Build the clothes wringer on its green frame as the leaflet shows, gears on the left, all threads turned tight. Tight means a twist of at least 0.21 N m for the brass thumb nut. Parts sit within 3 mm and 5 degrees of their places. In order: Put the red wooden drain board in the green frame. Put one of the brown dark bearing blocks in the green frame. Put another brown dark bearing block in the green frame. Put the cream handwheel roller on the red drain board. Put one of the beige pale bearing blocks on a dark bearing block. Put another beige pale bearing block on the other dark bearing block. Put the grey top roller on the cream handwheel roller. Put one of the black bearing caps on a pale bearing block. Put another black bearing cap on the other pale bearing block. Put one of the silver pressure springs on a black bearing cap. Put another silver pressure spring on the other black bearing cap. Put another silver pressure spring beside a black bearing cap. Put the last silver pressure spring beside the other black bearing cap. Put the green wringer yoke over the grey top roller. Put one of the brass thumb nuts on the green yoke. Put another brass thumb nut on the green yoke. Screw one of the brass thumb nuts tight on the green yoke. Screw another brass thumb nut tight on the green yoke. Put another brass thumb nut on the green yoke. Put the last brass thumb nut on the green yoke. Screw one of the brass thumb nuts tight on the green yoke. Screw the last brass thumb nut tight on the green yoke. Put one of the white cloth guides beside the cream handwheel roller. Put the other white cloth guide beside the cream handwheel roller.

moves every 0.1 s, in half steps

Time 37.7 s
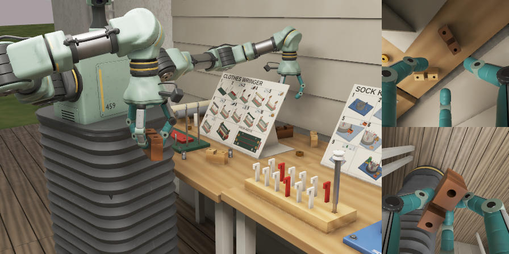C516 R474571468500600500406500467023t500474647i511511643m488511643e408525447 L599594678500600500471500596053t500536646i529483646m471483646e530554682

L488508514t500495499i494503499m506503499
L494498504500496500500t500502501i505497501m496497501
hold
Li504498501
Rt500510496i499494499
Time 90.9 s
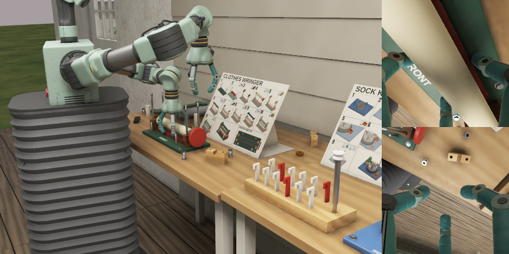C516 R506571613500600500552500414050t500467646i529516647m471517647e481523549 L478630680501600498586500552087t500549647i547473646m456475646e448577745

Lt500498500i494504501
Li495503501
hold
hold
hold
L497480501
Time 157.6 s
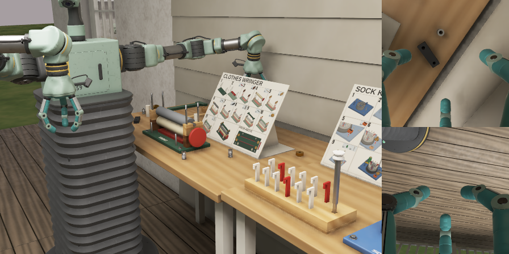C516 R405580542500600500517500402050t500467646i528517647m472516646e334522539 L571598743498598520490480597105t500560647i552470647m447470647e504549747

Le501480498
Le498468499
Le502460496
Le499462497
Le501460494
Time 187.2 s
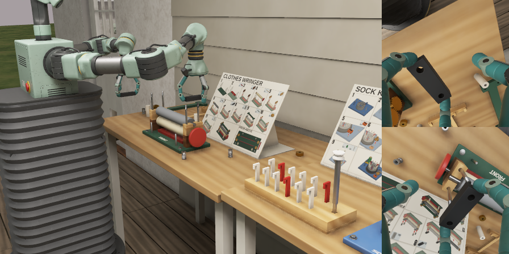C516 R503586650499600500449500586087t500450646i545525647m455526647e465544593 L420597749487598514442482579086t500550647i544474646m455474647e385546796

L629458402501506498500
Ri479498497 L629456402
Rm521496497 L623458408502506496500m544507488
Rm522496497 L605464421
Ri478498497 L587470435
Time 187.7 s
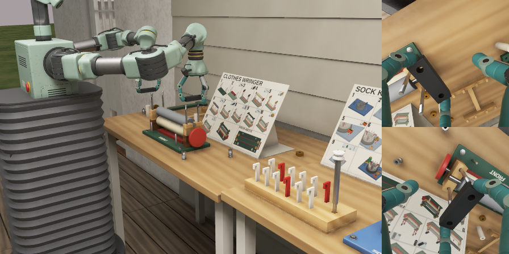C516 R503586649500600500449500586086t500450646i545525646m455526647e465544593 L444589730488598515445481581086t500550647i544474646m455474647e405537771

L576472444499504497500
Rm523496497 L562476453
L541482469
Ri477497497 Li456506488
Rm524496496 L502496496501500498500
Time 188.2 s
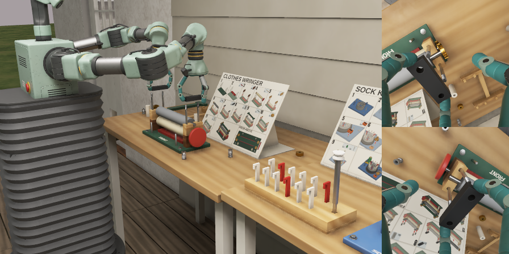C516 R503586649500600500449500586086t500450646i545526646m455526647e465544593 L459585719488598515446481582086t500550647i544474646m455474647e411533756

hold
hold
Ri476497496
Rm525495496
Ri475497496
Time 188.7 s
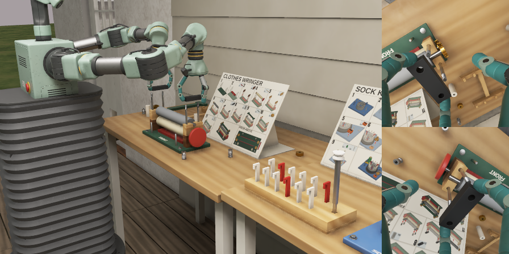C516 R503586650500600500449500586086t500450646i545526646m455525646e465544593 L459585719489598516446481582086t500550647i544474646m455474647e412532756

R496496503 L495498502
L494498504
Rm526495496
Ri474496496
hold
Rm527495495
Ri473496496 Lm544508488
R494498499 L495500502
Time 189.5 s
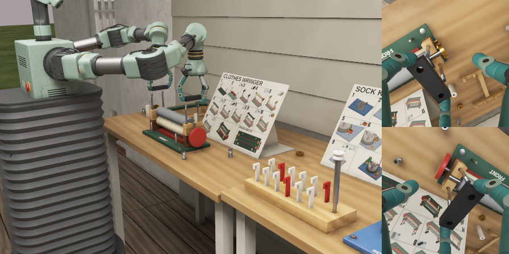C516 R503586650499600500449500586086t500450646i545525646m455525646e465544593 L459585720489598516446481582086t500550647i544474646m455474647e411533756

R493502496 L491502504500502500500
R491504495m528495495 L489504508
R492504494503500499500i472496495 L487504512498502499500
R492504494 L487504512498502499500i456507488
R492504494 L487504512
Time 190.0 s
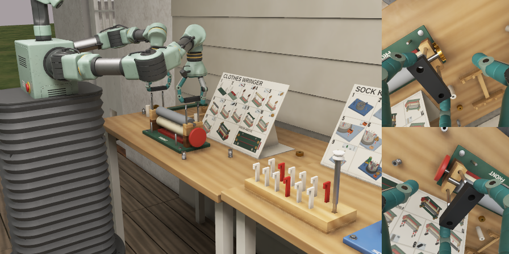C516 R502588649500600501449499586086t500450646i545526646m455525646e465545591 L457586721489598515447481583086t500550647i544474646m455474647e411534759

R491506495502498501500i471496495m529495495 L487506507500502500500
R493504496
R496504498 L495506502
R497506501i471495495 L497508501
R497510501m530495494 L497510501
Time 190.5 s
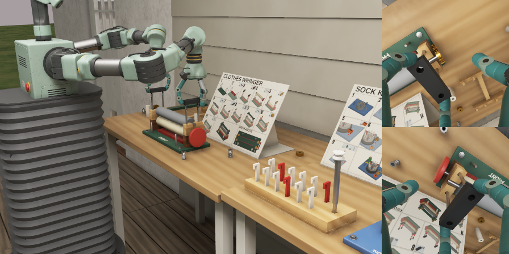C516 R502589648499600501448499586086t500450646i545525646m455525646e464546590 L456588722489598515448481583086t500550647i544474646m455474647e410535760

R496510500i470495494 L497512501
R496508500m530494494
L496504500m543508488
Ri469495494
R497496501m531494494
hold
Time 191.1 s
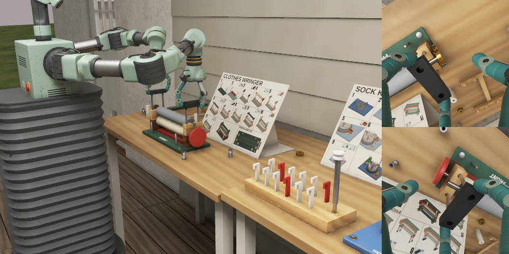C516 R501591648499600501448499586086t500450646i545525646m455525646e464548590 L456590722489598515448481583086t500550647i544474646m455474647e410536761

Ri468495494
R497504501 L497504501
R497520501m532494494 L497522501
R497544501 L497544501
R497566501 L497566501
R497574501i467494493 L497574501
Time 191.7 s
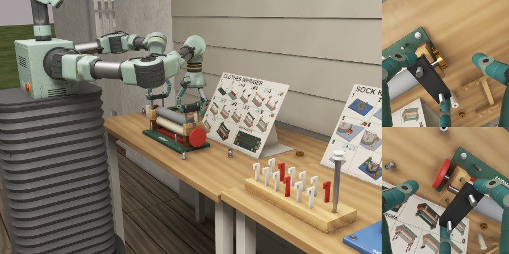C516 R502599648499600501448499586086t500450646i545525646m455525646e464551590 L456598722489598515448481583086t500550647i544474646m455474647e411541761

R497566501m533494493e501528503 L496566500e503560499
R497548501e499528502 L497550501
R496534500i466494493 L496534500
R496522500t500493500i472498496m527498496 L497522501t500507500i461503491m538504491
Rt500492500i474499496m526499496 Lt500508500i463502492m537503492
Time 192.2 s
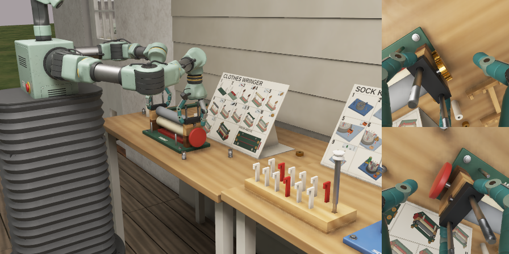C516 R501609648499600501448499586089t500446646i545526647m455526646e463556589 L456608722489598515448481583089t500553647i545474647m455474647e411550761

Ri475500497m525499497 L497504501i464502493m536503493
Rm524500497 Li465502493m535503493
Ri476500497m523500497 Lm534502493
Ri477500497m522500497 Li466501494m533502494
Ri478500498m521501498 Li468501494m532501494
Ri479501498m520501498 Lm531501495
Ri480501498m519501498 Li469501495m530501495
Ri481501498m518502498 Li470501495m529501495
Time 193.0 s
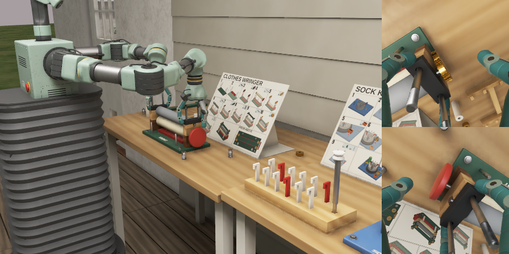C516 R502609648499600501448499586093t500442646i545528647m455528647e463557589 L456608722489598516448481583093t500558647i545472647m455472647e411550761

Ri482501498m517502498 Li471500495m528501496
Ri483501499m516502499 Li472500496m527500496
Ri484502499m515502499 Li473500496m526500496
Ri485502499m514502499 Li474499496m525500496
Ri486502499m513503499 Li475499496m524500497
Ri487502499 Li476499496m523500497
Ri488502499m512503499 Li477499497m522500497
Ri489502499m511503499 Li478499497m521499497
Rm510503500 Li479499497m520499498
Ri490503499m509503500 Li480498497m519499498
Ri491503499m508503500 Li481498498m518499498
Ri492503499m507503499 Li482498498m517499498
Ri493503500m506503500 Li483498498m516499498
Ri494503500m505504500 Li484498498m515499498
Rm504504500 Li485498498
Ri495503500 Li486498498m514498499
Ri496502500m503502500 Li487498499m513498499
Ri497502500m502502500 Li488498499m511498500
hold
Ri498502500m501501499 Li489498500m510499500
Ri499502500m500500499 Li490498500m509499500
Li491498500m508499500
